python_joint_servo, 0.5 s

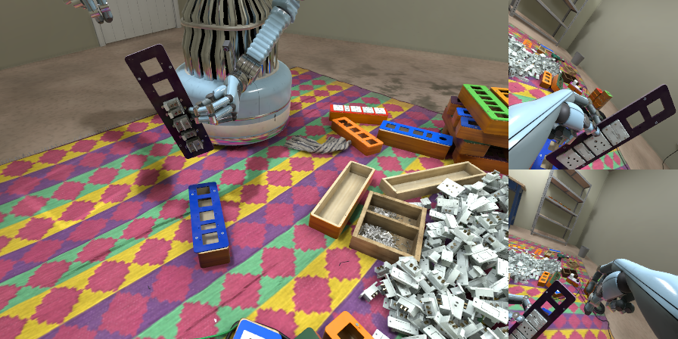R joints 55 71 -55 139 3 -37 72, 520 -6 494, 1 31 -95, 77 61 21, 25, tips 16 68 127, 26 110 127, 7 110 127, -10 63 72, -20 60 62. L joints 1 11 -17 83 38 36 57, 465 146 284, 66 -73 -19, -73 -68 9, 0, tips 16 -83 125, 25 -96 127, 8 -97 127, -10 -65 58, -22 -63 51. Torso joints 8. Camera 994 546 591, -73 -33 -60, -41 91 0
right.servo_j([0.952, 1.237, -0.968, 2.424, 0.050, -0.645, 1.263])
right.gripper.move(0.025)
right.move_thumb(0.016, 0.068, 0.127)
right.move_index(0.026, 0.110, 0.127)
right.move_middle(0.007, 0.110, 0.127)
right.move_ring(-0.010, 0.063, 0.072)
right.move_little(-0.020, 0.060, 0.062)
left.servo_j([0.014, 0.189, -0.298, 1.450, 0.661, 0.625, 0.990])
left.gripper.move(0.000)
left.move_thumb(0.016, -0.083, 0.125)
left.move_index(0.025, -0.096, 0.127)
left.move_middle(0.008, -0.097, 0.127)
left.move_ring(-0.010, -0.065, 0.058)
left.move_little(-0.022, -0.063, 0.051)
torso.move(0.008)

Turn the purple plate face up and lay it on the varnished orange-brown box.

right.servo_j([0.930, 1.282, -0.948, 2.431, 0.054, -0.608, 1.274])
right.move_middle(0.007, 0.109, 0.127)
right.move_ring(-0.010, 0.063, 0.071)
left.servo_j([0.014, 0.191, -0.296, 1.450, 0.665, 0.630, 0.998])
left.move_thumb(0.018, -0.100, 0.118)
left.move_index(0.024, -0.085, 0.123)
left.move_middle(0.006, -0.086, 0.122)
left.move_little(-0.021, -0.063, 0.051)
